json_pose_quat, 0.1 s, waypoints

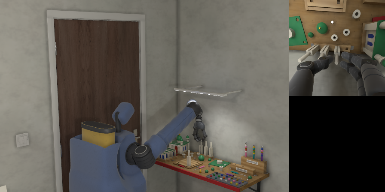R 997 -38 148, 13 -1 -99, 5 100 -1, 21, tips 0 -22 177, 15 23 178, -15 20 178. Base. Camera -1581 -1869 1049, 71 69 -16, 70 -72 -1
{"arm": {"position": [0.997, -0.038, 0.148], "rotation": [0.067, 0.024, 0.997, -0.006], "gripper": 0.021, "thumb": [0.000, -0.022, 0.177], "index": [0.015, 0.023, 0.178], "middle": [-0.015, 0.020, 0.178]}, "base": [0.000, 0.000, 0.000]}

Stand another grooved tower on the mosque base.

{"arm": {"rotation": [0.066, 0.019, 0.998, -0.004], "gripper": 0.012, "thumb": [0.000, -0.015, 0.176], "middle": [-0.015, 0.014, 0.176]}}
